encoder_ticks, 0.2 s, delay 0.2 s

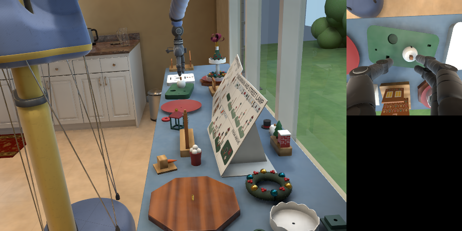R joints 86 3 -110 75 -68 1 109, 795 147 146, 1 1 -100, 59 81 1, 55, tips 0 -39 177, 15 38 178, -15 38 178. Torso joints 911. Base. Camera -183 -1573 570, 43 83 -35, 87 -49 -8
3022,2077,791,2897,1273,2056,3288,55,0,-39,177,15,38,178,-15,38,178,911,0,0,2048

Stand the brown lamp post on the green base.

3057,2209,788,3103,1268,2022,3289,35,0,-27,175,15,27,177,-15,27,177,911,0,0,2048
